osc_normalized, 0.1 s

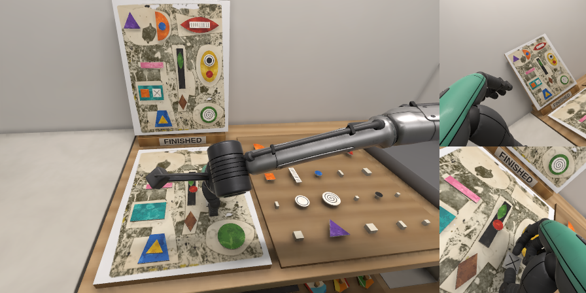R 475 -54 39, 0 -1 -100, 100 -4 0, 11, tips 17 28 106, 18 64 108, 7 43 68, -10 41 61, -22 40 55. L 355 362 303, 49 -45 -75, -72 26 -64, 96, tips 15 12 123, 21 -106 124, 4 -106 125, -13 -107 122, -28 -104 102. Base. Head -9 26. Camera 166 -14 421, 80 -14 -58, -15 -99 3

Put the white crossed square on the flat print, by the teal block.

[0.008, 0.146, -0.004, 0.000, 0.000, 0.000, 0.83, 0.000, 0.000, 0.000, 0.000, 0.000, 0.000, 0.000, 0.000, 0.000, 0.000, 0.000, 0.000, 0.000, 0.000, 0.000, 0.000, 0.000, 0.000, 0.000, 0.000, 0.000, -1.00, 0.000, 0.000, 0.000, 0.000, 0.000, 0.000, 0.000, 0.000, 0.000, 0.000, 0.000, 0.000, 0.000, 0.000, 0.000, 0.000, 0.000, 0.000, 0.000, 0.000]
